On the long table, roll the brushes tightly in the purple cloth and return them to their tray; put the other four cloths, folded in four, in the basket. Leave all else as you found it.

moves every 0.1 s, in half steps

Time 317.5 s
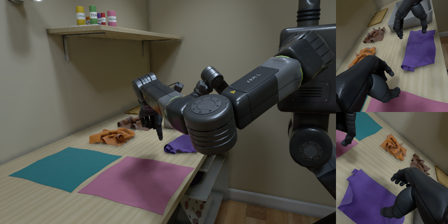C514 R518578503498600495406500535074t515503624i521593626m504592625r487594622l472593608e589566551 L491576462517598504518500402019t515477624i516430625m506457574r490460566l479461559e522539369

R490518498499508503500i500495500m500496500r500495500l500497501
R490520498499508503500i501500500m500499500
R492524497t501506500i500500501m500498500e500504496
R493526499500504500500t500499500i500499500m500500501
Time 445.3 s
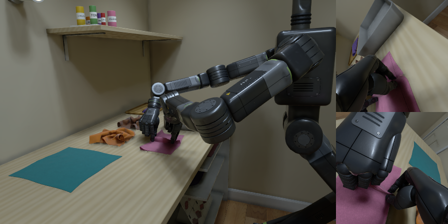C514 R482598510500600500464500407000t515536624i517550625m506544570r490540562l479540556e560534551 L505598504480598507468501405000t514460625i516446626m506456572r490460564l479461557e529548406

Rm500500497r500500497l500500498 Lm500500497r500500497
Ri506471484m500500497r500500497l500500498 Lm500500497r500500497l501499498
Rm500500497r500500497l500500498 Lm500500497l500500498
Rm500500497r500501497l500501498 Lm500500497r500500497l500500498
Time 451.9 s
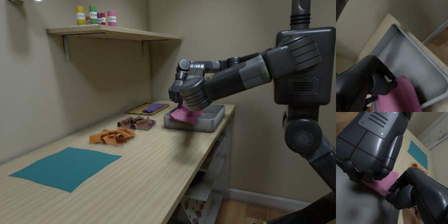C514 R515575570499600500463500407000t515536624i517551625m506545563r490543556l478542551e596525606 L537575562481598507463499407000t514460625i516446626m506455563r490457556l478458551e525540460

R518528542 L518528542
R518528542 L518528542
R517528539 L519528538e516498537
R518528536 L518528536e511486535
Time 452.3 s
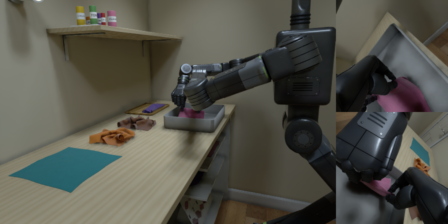C514 R518581579500600500463500407000t515536624i517551625m506545563r490543556l478542551e600528608 L540582571481598507463499407000t514460625i516446626m506455563r490457556l478458551e529541468

R517526534 L514526533e508478534
R514526531 L514524531e510480533
R513526529 L514526527e511480530
R512526528502502499500 L513526525e513484529
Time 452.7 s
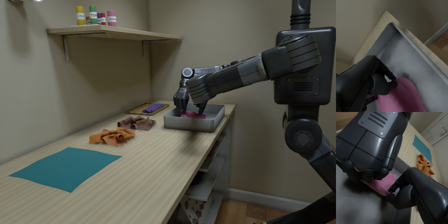C514 R521587586500600500463500407000t515536624i517551625m506545563r490543556l478542551e603530609 L543588577481598507463499407000t514460625i516446626m506455563r490457556l478458551e530537474

R514526527 L511524526e517494530
R513526525 L511524526e522504530
R512524523 L512524523
R510520522 L512522523
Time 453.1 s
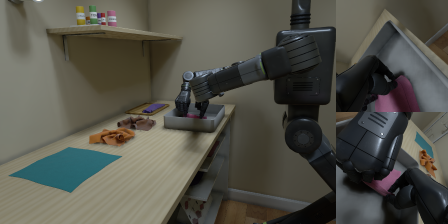C514 R523592591500600500463500407000t515536624i517551625m506545563r490543556l478542551e604532609 L545592582481598507463500407000t514460625i516446626m506455563r490457556l478458551e534537480

R507512512 L507514512
hold
hold
hold
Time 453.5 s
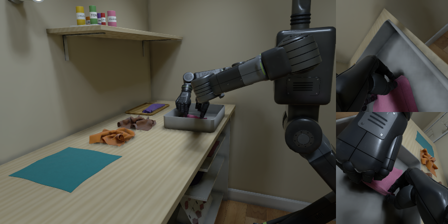C514 R524594592500600500463500407000t515536624i517551625m506545563r490543556l478542551e605532609 L546594584481598507463500407000t514460625i516446626m506455563r490457556l478458551e536538482

hold
L502498499
R502500499i506472485 Lt504471486i506532484
R503500501t502519493i503483492m500499502r500499502l500499501 L503498501t503482492i504521491m500500502r500501502l500501501
R504500505t501499498i500505499m500499506r500497506l500499503 L503498503t502503498i500496499m500501506r500501504l501501503
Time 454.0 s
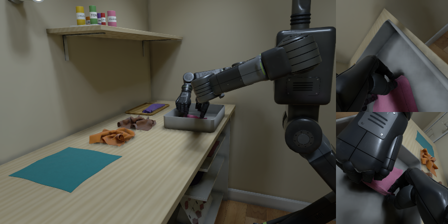C514 R524594593500600500463500407000t515536624i517551625m506545563r490543556l478542551e605532609 L546595584481598507463500407000t514460625i516446626m506455563r490457556l478459551e536538482

R504500509t500485500i498521500m500499510r500498507l501498507 L505500507t501519500i498480500m500503509r500504507l501502507
R505500511t499481500i497524499m500499509l501499504 L505500511t501521500i498478500m500501506r500502508l500501504
R507498510i498520500m500499504r500500502 L506500513t500518500i499482499
R507498512t500494500i500507500m500500502r500500502l500500502 L507498512t500507500i500495499m500500502l500500502
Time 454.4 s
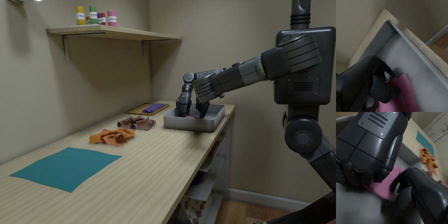C514 R525595595500600500463500407023t515520624i515574625m506543574r490541563l479540556e605533609 L546595587481598507463500407024t515480624i515426626m506457571r490460565l478460556e538538484

R508498514 L508496514t500501500m500500502
R509496516r500500502 L509496516m500499503
R510494518i500499500r500500502l500500501 L510496518l500500501
R511492519 L510494518
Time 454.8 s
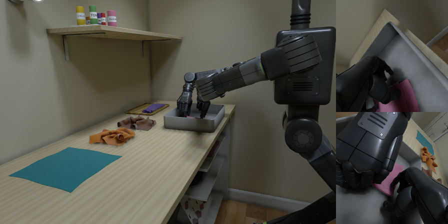C514 R526594598500600500463500407025t515519624i515575625m506543574r490541565l478540558e606532610 L548595590481598507463500407025t515481624i515425625m506457574r490460566l478460558e542537488

R509486520r500499501 L511486519
R508478518l501499501 L509478516l501500501
R507462512e504480509 L507462512
R504446505e505472511 L502446506
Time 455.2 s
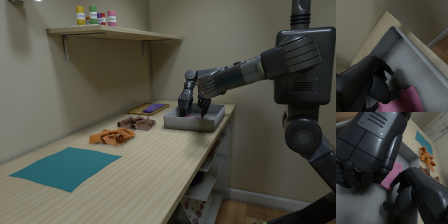C514 R528591603500600500463500407025t515519624i515575625m506543574r490540566l479539560e607530611 L550591594481598507463500407026t515481624i515425625m506456574r490460566l479460559e544535492

R500428496 L501428497
R498422490 L498422490
R498446490 L498446490
R502476495 L499476494
